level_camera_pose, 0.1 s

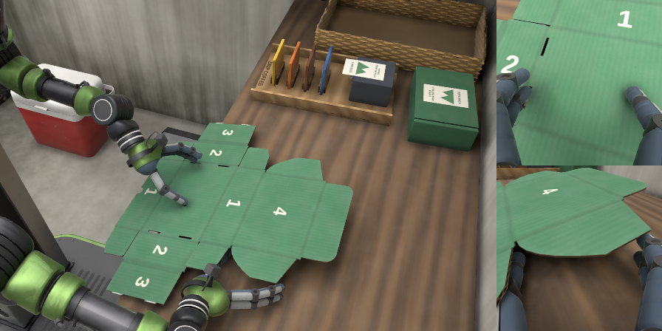R 3 840 467, 74 28 61, 66 -15 -73, 126, tips 0 -76 145, 12 74 146, -12 74 147. L -149 836 717, 79 61 -6, -15 9 -99, 114, tips 0 66 145, 12 -65 147, -12 -65 146. Base. Camera 1687, 0 74 67, 100 0 0
R501710367574528561566485427126t500500500i500500500m500500500 L463709429579561494485509401114t500500500i500500500m500500500 B500500500

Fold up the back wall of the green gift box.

R500709367575525562566481428126t500500501 L465712428589546492485510402115t500501500
